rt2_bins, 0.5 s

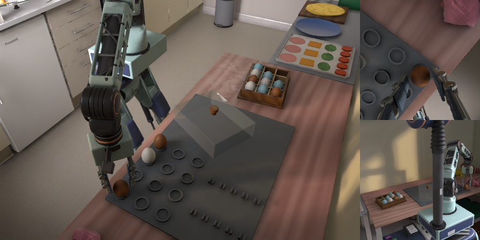R 359 -528 65, 0 0 -100, -63 -78 0, 51. Base. Camera 729 -857 720, -36 65 -67, 88 48 0

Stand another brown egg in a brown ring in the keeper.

0 128 128 135 128 128 128 188 128 128 128
